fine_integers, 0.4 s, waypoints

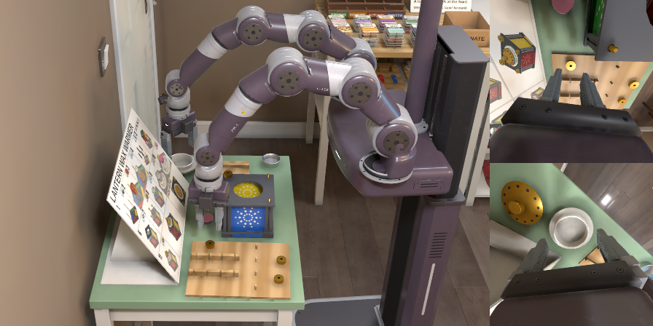R 565 -213 70, 0 0 -100, -74 -67 0, 92. L 495 168 89, -1 0 -100, -97 26 1, 37. Base. Camera 552 1551 1213, -9 -82 -56, -100 9 1
56534,-21290,6982,28653,-12787,15,9242,49539,16838,8858,19067,-24882,-133,3654,0,0,0

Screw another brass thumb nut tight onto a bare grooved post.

56533,-21299,6979,28655,-12788,6,9242,49590,17212,6258,21813,-22586,-14,3654,2,-2,3
